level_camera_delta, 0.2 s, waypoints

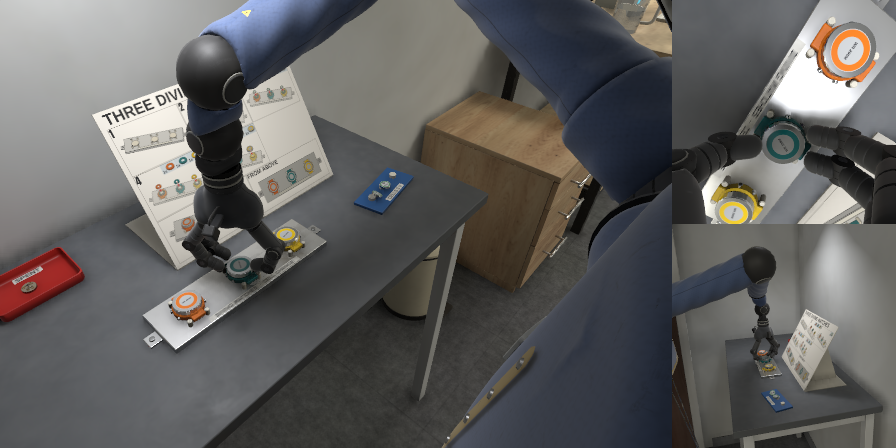R -170 594 582, 0 100 0, -97 0 22, 43, tips 0 -33 159, 15 32 160, -15 32 161. Base. Camera 1511, 0 65 76, 100 0 0

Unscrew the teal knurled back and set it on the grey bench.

R500500501500510500500t500500499i500500500m500500500 B500500500
